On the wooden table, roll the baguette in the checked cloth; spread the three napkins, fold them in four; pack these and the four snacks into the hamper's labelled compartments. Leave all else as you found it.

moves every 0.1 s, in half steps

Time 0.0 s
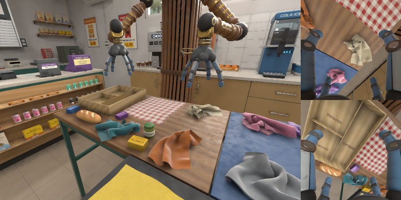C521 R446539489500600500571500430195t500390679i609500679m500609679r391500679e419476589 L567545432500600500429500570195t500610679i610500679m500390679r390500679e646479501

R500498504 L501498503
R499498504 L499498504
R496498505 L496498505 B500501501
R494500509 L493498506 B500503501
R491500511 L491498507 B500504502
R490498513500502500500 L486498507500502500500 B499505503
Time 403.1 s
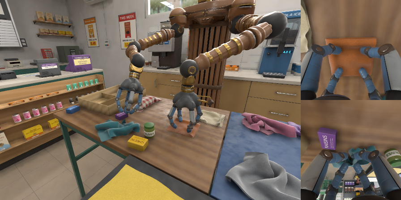C521 R465581417477588459531467411030t500475679i525500679m500525679r475500679e467500548 L544595402500600500520500402079t500549679i549500679m500450679r449500679e636481423

L542500471e523500496
L542500471i501500500e523502496
L542500471e525504497
L542500471r501500500e520506497
L543500472e522506498
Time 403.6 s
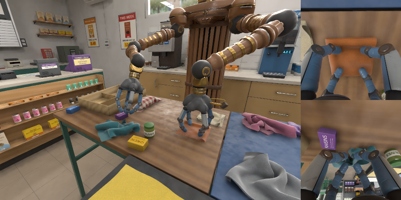C521 R465581417477588459531467411030t500475679i525500679m500525679r475500679e467500548 L554595393500600500520500402079t500550679i550500679m500451679r450500679e645479421

L545500473m501499500e527506498
L542500476m500499500e524506499
L536500480e515506500
L526500484
L516500493
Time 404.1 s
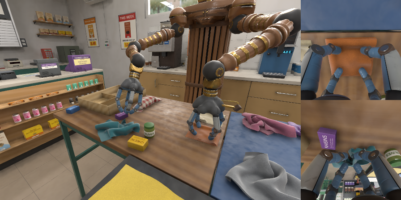C521 R466581417477588459531467411030t500475679i525500679m500525679r475500679e467500548 L563595387500600500520500402080t500550679i550500679m500450679r450500679e652479420

L507500499
hold
L502500501
Li500501500
Lm500501500
R500500500 L501496503
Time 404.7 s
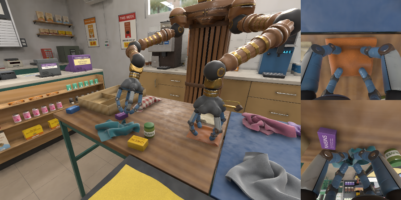C521 R466581417477588459531467411030t500475679i525500679m500525679r475500679e467500548 L564595387500600500520500402080t500550679i550500679m500450679r450500679e653479420

R499502497503500499500 L501492503
R498508495505500498500 L501484503
R494510493506500496500 L501476503
R492514493508500497500 L499468502i500499500
R493516491509500495500 L499464502t500499500
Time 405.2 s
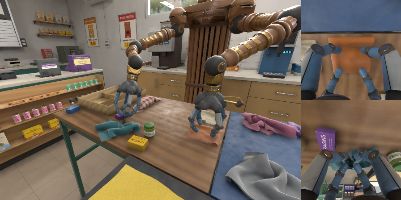C521 R464585415480591465530471409030t500475679i525500679m500525679r475500679e470500543 L564590387500600500520500402080t500550679i550500679m500451679r450500679e654476419

R493518491509500495500 L501464503503500503500t500495499i494500499m500506499r506500499e503484499
R493518491509500495500 L506466507505500509500t500498500i498500500m500502500r502500500
R495518491508500497500 L511464511506500511500t500498499i497500499m500503499r503500499
R498518495505500498500 L516462515506500511500t500494499i491500498m500508498r509500498
R500516496503500499500 L522462522508500512500t500496500i496500500m500503500r504500500
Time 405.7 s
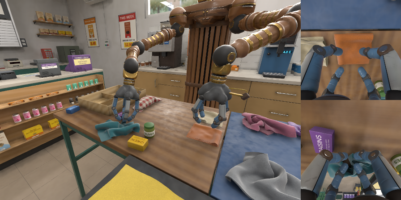C521 R462591412484594471529477407030t500475679i525500679m500525679r475500679e476500536 L566580389492600505519506402067t500544678i543500677m500458677r458500677e663472419

R497514497503502499500 L526464528510500513500t500497501m500502501
R497510497503500499500 L530462533510500513500t500497501i498500502m500501502r501500502e552494504
R498506499t500502500i497500500m500497500r502500500 L533464537508500512500t500499500i499500500m500501500r501500500
R499502502500500500500t500502499i496500498m500496498r504500498 L533466535508500512500t500494498i490500497m500509497r510500497
R499504502t500506497i491500495m500490495r510500495 L530472533507500509500t500496500i496500500m500504500r504500500
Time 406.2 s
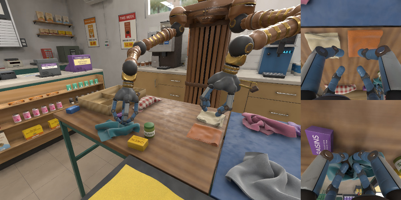C521 R462593411485595473528478407025t500477678i522500678m500522678r478500678e479501532 L575570398480597512518515403057t500539678i537500677m500462677r463500677e681469420

R500502500t500504500i497500500m500497500r503500500 L521478523506500507500t500498499i497500499m500503499r503500499
R500502500t500501499i498500499m500497499r502500499 L511486515t500494498i492500497m500508497r508500497
R498502499t500498502i504500503m500504503r496500503 L505494509t500501500i501500500m500499500r499500500
R497502501t500502502i499500502m500499502r502500502 Lt500496499i494500499m500505499r506500499
Rt500502502r501500502 Lt500492497i489500496m500511496r511500496
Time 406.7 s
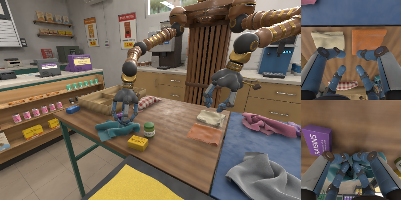C521 R461594410485595473528478407021t500479679i521500678m500520679r480500679e480501531 L577568400478597514518518403051t500536677i534500677m500465677r466500677e688469422

Rt500501500i499500500m500499500r501500500 Lt500488495i482500493m500517493r517500493
Rt500507496i490500495m500489495r511500495 Lt500505502i508500503m500493503r492500503
Rt500504500i497500500m500496500r504500500 Lt500509505m500487506
Rt500503501i497500501m500497501r503500501
Rt500502501i499500502m500498501r502501501
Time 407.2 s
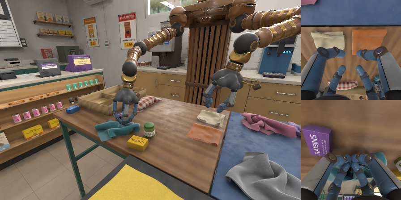C521 R461594410485595473528478407009t500485679i515500679m500514679r486500679e480501531 L577568400479597514518518403053t500537679i536500678m500464678r464500678e688469422

Rt500505500i496500500m500495500r505500500 Lt500501500
Rt500505500i495500500m500495500r505500500
Rt500505500i495500500m499494500r506501500
Rt500507499i493499499m499492500r508501500
Rt500508499i492499499m499492500r510501500
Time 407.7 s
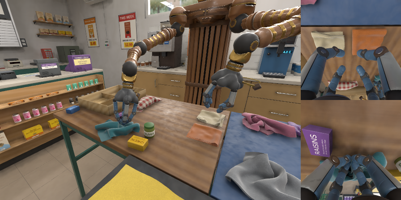C521 R461594410485595473528478407004t500488681i513502681m501512683r488499683e480501531 L577568400479597514518518403055t500537679i537500678m500463679r463500678e688469422

Rt500509499i497499498m499496497r511501498
Rt500509495i489498494m499485494r514501494
Rt500515491i479497488m498474488r524501488
Rt500520487i471497483m498465483r532500482
Rt500522487i470498482m498465481r534501481
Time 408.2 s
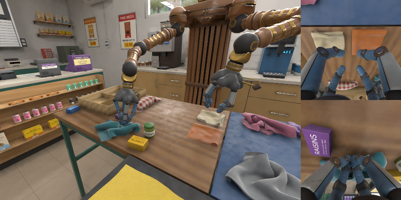C521 R461594410485595473528478407001t500489682i512501681m502510684r490498683e480501531 L577568400479597514518518403055t500537679i537500678m500463679r463500678e687469422

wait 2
Rt500520488i474499484m498470483r530502483
Rt500515492i481499490m498478489r523502489
Rt500514493i483499491m498481491r520502490
Rt500514492
Rt500516491i481499489m498478489r523502488
Rt500518490i478499487m498475487r526502486
Rt500514493i483499491m498480491r521502490
Rt500516491i481499489m499478489r523502488
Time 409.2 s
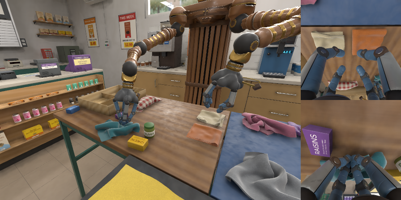C521 R461594410485595473528478407002t500489682i512501682m501510684r489498684e480501531 L577568400479597514518518403055t500537679i537500678m500463679r463500678e687469422

Rt500515492i482499490m499479489r522502489
Rt500514493i483499491m498479490r521502490
hold
Rt500516491i480499489m498478489r523502488
Rt500517490i478499487m498475487r525502487
Rt500519489i476499485m498472485r528502485
Rt500514492i483499490m498480490r520502490
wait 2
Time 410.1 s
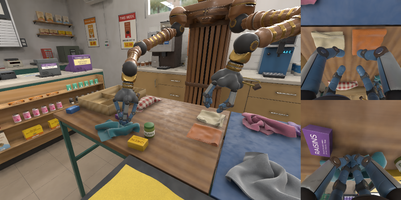C521 R461594410485595473528478407002t500488682i513500682m502510683r490498684e480501531 L577568400479597514518518403055t500537679i537500678m500463679r463500678e687469422

R502492505500502500500
R505484509499506497500
R512472513498510495500
R517462516499514493500i482500490
R520456519499518491500t500516492i480500489m498478489r522502489
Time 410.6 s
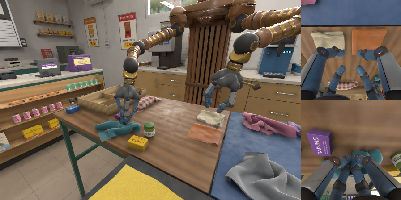C521 R464589412486595473521476405002t500488682i513500682m502510683r490498683e477500534 L577568400479597514518518403055t500537679i537500678m500463679r463500678e688469422

R522454520498522488500t500517491i478500488m498476488r525502488
R522456520498522488500t500519490i476500486m498473486r527502486e489488506
R523458518500522489500t500520488i474500484m498471484r530502484
R524458516500524489500t500522487i472499482m498468482r532502482
R521462517501524487500t500523486i471499481m498467481r534502480
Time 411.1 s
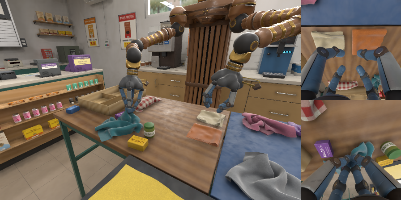C521 R470578416489596474500474403001t500489682i512501682m502510683r490498684e472497539 L577568400479597514518518403055t500537679i537500678m500463679r463500678e687469422

R521464517501522487500
R524464516500522489500
R523466518500524489500
R523466518503524488500e497490501
R523466518503522488500
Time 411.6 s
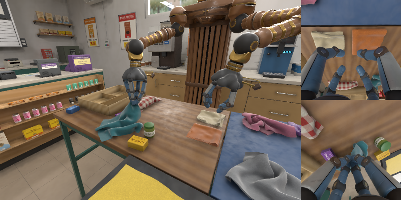C521 R477568421494597476473476407001t500489682i512501681m501509683r490498684e470496542 L577568400479597514518518403055t500537679i537500678m500463679r463500678e687469422

R524466516502522490500
R523468518502522490500
R523466518502522490500
R523468518503524488500
R525468519503524488500
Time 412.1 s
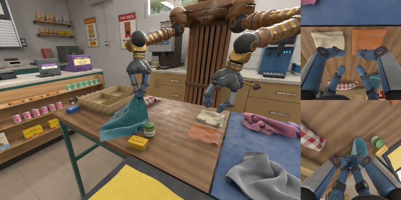C521 R484559425499598479451481415001t500489682i512501681m501509683r490498684e469495544 L577568400479597514518518403055t500537679i537500678m500463679r463500678e687469422

R525468519502524490500e498494499
R529470520502522490500
R529470520502522490500
R530470521502524490500
R533472520503524488500
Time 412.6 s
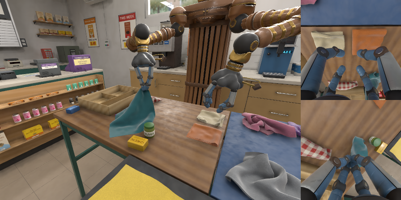C521 R492550430503598479431487429000t500489682i512501681m501509683r490498684e467495546 L577568400479597514518518403055t500537679i537500678m500463679r463500678e687469421

R535472520503522488500
R537472519504522489500
R539472520504522489500e503496493
R542472519504522489500
R541474521504522489500
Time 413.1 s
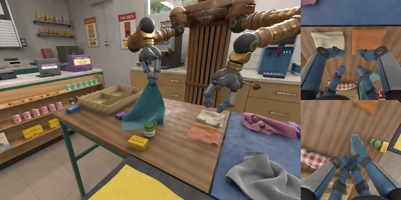C521 R503543435509598481416497445001t500489682i511501681m501509683r490498684e467496547 L577568400479597514518518403055t500537679i537500678m500463679r463500678e687469422

R545478522504522489500
R544480524504524489500
R545482527504522489500
R546484529504518489500e503506499
R548486530506518491500e503506497
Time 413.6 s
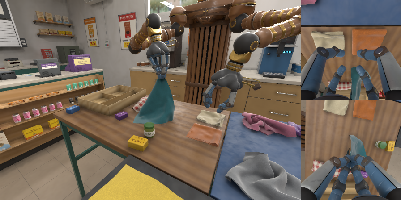C521 R516538441515597482407508464001t500489682i511501681m501509683r490497684e468499547 L577568400479597514518518403055t500537679i537500678m500463679r463500678e687469422

R546486529506518491500e509514495
R545490529504516491500e507516499
R539492526504512491500
R528496522505508493500
R516496513503506497500
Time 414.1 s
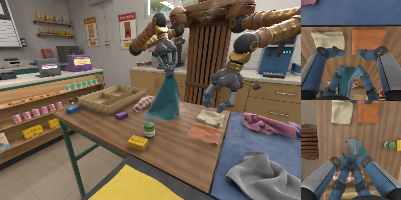C521 R527536448520597484404516478001t500489682i511501681m501509683r490497684e469502547 L577568400479597514518518403055t500537679i537500678m500463679r463500678e687469422

R508498507
hold
hold
hold
hold
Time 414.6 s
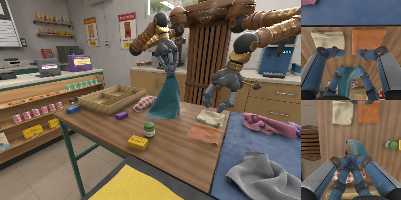C521 R528536448520597484404516479001t500489682i511501681m501509683r490497684e470503547 L577568400479597514518518403055t500537679i537500678m500463679r463500678e687469421

hold
R499498504
hold
R499498504
hold
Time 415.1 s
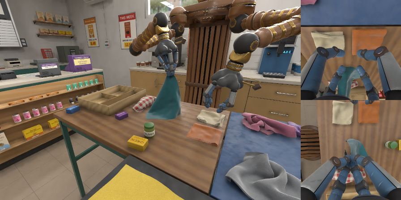C521 R528536448520597484404516479001t500489682i511501681m500509683r490497684e469503547 L577568400479597514518518403055t500537679i537500678m500463679r463500678e687469422

hold
hold
hold
hold
hold
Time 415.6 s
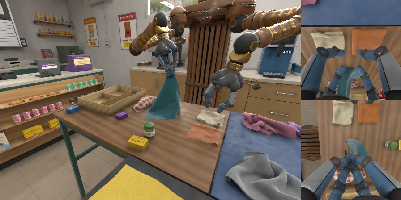C521 R528536448520597484404516479001t500489682i511501681m500509683r490497684e469503547 L577568400479597514518518403055t500537679i537500678m500463679r463500678e687469422

hold
hold
hold
hold
hold
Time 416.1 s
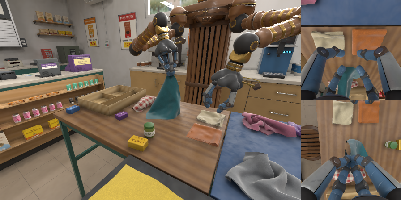C521 R528536448520597484404516479001t500489682i511501681m500509683r490497684e469503547 L577568400479597514518518403055t500537679i537500678m500463679r463500678e687469422

hold
hold
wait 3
R499496504 L501498509500498500500
R499494504 L503498514500492500500
R499488504 L504498523498486499500
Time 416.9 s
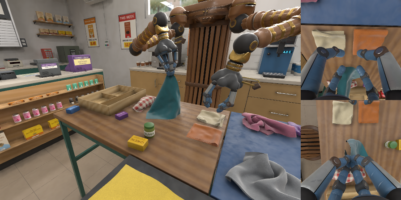C521 R528535448520597484404516479001t500489682i511501681m500509683r490497684e469502547 L577568402478597513522518404055t500537679i537500678m500463679r463500678e688469422

R501484503 L504498532497480501500
R501482503 L506498539496474500500
R500480504 L509500542496470499500e512482503
R500480504 L506502543496470499500e504480500
R499480502e498488495 L504502545496470500500
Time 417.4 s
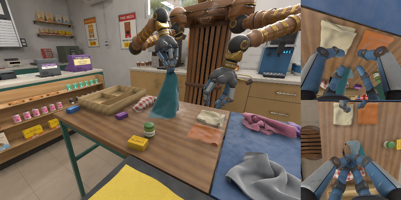C521 R528530449520597484404516479001t500489682i511501681m500509683r490497684e469500546 L579569411476597504544515411055t500537679i537500678m500463679r463500678e693464423

R499482502 L502502544496470499500
R499482502 L501500541496470499500
R500490504 L501504541498470499500
R499492504 L499502540497470501500
L497504540496470500500
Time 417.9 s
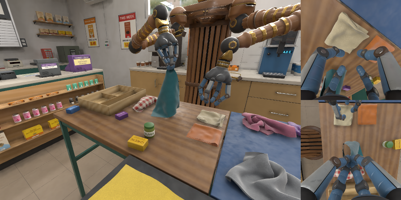C521 R528527449520597484404516479001t500489682i511501681m500509683r490497684e469498545 L579570423477597493570512430055t500537679i537500678m500463679r463500678e693463423

L495504539496470499500
R501498503 L495504539495472502500
L495506539493472506500
L495506539493472508500
L495506539493472508500
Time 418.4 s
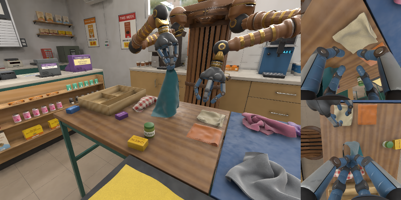C521 R528527448520597484404516479001t500489682i511501681m500509683r490497684e469498545 L578572432476595481586512451055t500537679i537500678m500463679r463500678e691471423

L493508538493472508500
L493508538493472508500
L491508539493472508500e474548500
L489510539493472508500e465550501
L487510538493470508500e460558503
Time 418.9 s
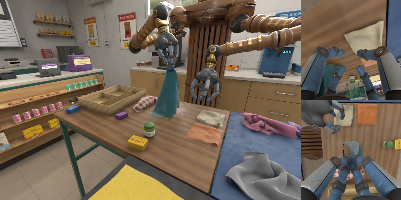C521 R528527449520597484404516479001t500489682i511501681m500509683r490497684e469498545 L576574442476592468595517476055t500537679i537500678m500463679r463500678e686484423

L483510536493470508500e457560504
L480510535493472508500
L478512534493472508500
L475512531493472508500
L469512529493472508500
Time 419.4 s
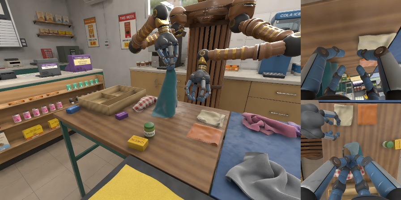C521 R528527449520597484404516479001t500489682i511501681m500509683r490497684e469498545 L570577450479588457597524502055t500537679i537500678m500463679r463500678e674501426

L465514529491472511500
L460514529490474513500e436556520
L453514531491476516500e432554524
L447516530491476516500e432554529
L449516529494478515500e435550532
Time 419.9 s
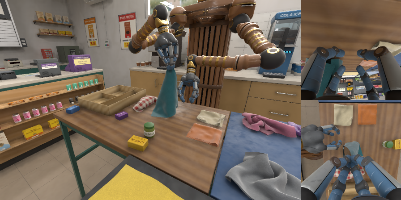C521 R528527449520597484404516479001t500489682i511501681m500509683r490497684e469498545 L557582458480581446590538523055t500537679i537500678m500463679r463500678e656517433

L455514525495480513500e443540529
L469510518494486509500e459528522
L481506510496494505500
L493502506499498504500
hold
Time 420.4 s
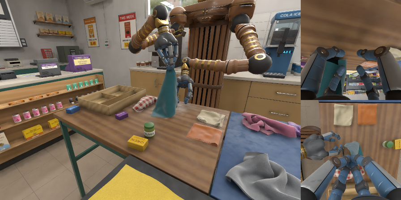C521 R528527449520597484404516479001t500489682i511501681m500509683r490497684e469498545 L550584461480579441585544530055t500537679i537500678m500463679r463500678e646524438

hold
hold
hold
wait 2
R504498501
hold
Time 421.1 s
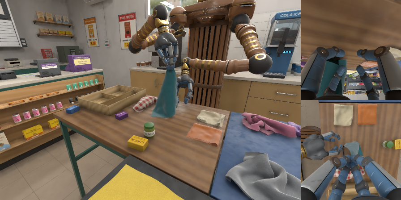C521 R528527449520597484404516479001t500489682i511501681m500509683r490497684e469498545 L550584461480579442585544530055t500537679i537500678m500463679r463500678e646524438

R502498501
hold
hold
R503500503 L504500501
R506502507 L507502505
R509504510 L509502510503500499500
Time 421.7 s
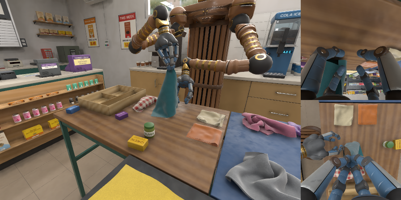C521 R528527449520597484404516479001t500489682i511501681m500509683r490497684e469498545 L551584461480579442585544530055t500537679i537500678m500463679r463500678e647525438

R509508514 L510504513
R510510517 L511506515
R512510518 L512506518
R512510518 L514506519503500499500
R512510518 L515506517
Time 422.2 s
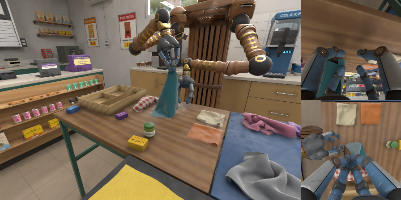C521 R531531453520597484404516479001t500489682i511501681m500509683r490497684e469501548 L554586465481580443585542531055t500537679i537500678m500463679r463500678e648527439

R513510516 L513506516
R511508515 L511506515502500501500
R508506512 L509504510
hold
R503500503 L503500503501500498500
